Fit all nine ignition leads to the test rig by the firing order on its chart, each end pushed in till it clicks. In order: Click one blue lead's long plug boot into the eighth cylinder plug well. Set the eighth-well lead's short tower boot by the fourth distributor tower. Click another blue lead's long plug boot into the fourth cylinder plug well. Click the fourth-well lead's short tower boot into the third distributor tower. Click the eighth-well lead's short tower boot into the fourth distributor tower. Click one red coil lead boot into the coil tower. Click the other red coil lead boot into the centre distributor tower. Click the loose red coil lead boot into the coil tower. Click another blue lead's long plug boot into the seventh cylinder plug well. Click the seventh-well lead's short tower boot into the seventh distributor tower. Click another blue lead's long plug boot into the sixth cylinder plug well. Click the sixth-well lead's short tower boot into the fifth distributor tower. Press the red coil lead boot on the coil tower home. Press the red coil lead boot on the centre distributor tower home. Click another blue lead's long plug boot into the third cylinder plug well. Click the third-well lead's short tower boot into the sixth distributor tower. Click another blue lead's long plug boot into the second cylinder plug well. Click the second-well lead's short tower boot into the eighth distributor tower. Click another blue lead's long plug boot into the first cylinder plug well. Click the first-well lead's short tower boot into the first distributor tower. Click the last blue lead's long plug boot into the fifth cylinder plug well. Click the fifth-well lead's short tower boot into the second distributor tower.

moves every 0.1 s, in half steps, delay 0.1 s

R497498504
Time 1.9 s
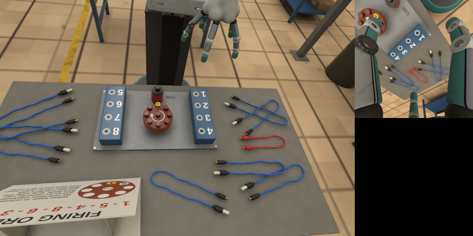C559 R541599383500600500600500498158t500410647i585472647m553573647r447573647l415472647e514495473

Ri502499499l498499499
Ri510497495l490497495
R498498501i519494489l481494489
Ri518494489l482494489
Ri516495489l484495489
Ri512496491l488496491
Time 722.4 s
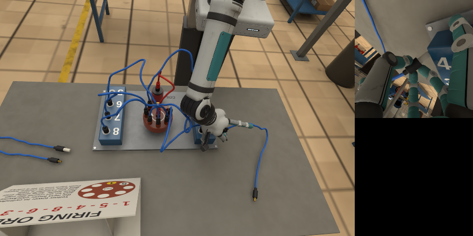C559 R565664338560579515475500597018t500483646i590471645m510513646r489513646l400468640e544536392

R491494500496500511500
Rt500511494r504492496
R496496500
Rm499494498
hold
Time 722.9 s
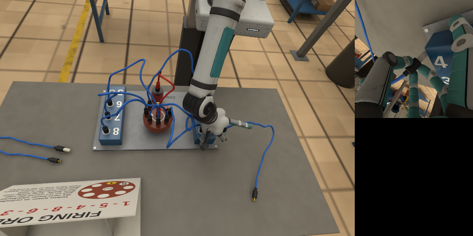C559 R564663337555582514475500597017t500484646i590471645m510512645r489514646l400468640e545534393

hold
hold
hold
Rm498495497
hold
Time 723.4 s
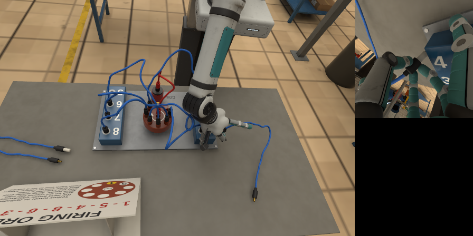C559 R564663337555582514475500597017t500484646i590471645m510512646r489514646l400468640e545534393

hold
hold
hold
hold
hold
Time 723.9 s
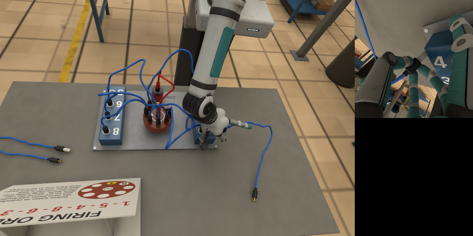C559 R564663337555582514475500597017t500484646i590471645m510512645r489514646l400468640e545534393

Rm497496498r505492495
hold
hold
R497498504499500503500
R495496504497500508500
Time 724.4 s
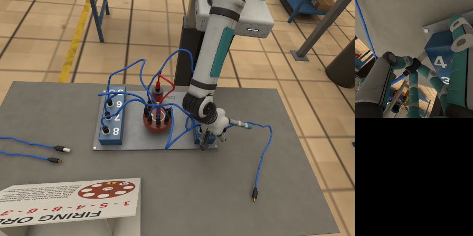C559 R564663337555583514475500597017t500484646i590471645m510512645r489514646l400468640e545534393

R495496504497500512500
R495494503496500515500
R496496502496500511500
Rt499511494m498498498r505491495
hold
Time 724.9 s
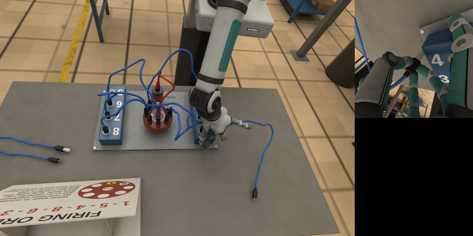C559 R563663337547588511475501597016t500484645i590471645m509511645r489514646l400468640e548530395

hold
hold
hold
Rt499510494m499499499r505490494
hold
